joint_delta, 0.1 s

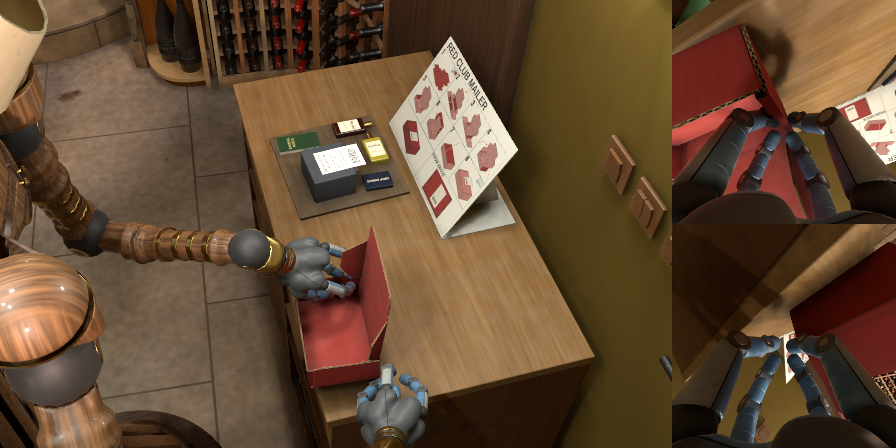R joints 92 39 -106 101 92 -49 -80, 630 -196 862, 42 78 -46, 1 50 87, 22, tips 0 -21 178, 17 1 177, 0 20 179, -21 0 179. L joints 79 18 -116 120 -12 -77 -35, 633 75 868, 70 -2 -71, -16 97 -18, 22, tips 0 21 179, 19 1 178, 0 -21 179, -20 -4 178. Torso joints 411. Base. Camera 224 -901 2329, 24 59 -77, 93 -38 0

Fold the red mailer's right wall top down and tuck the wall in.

R488502490531450521559501t500500500i505498503m500500500r500500500 L494493512490512497486497t500497499i492509495m500500500r512499495 T499 B500500500
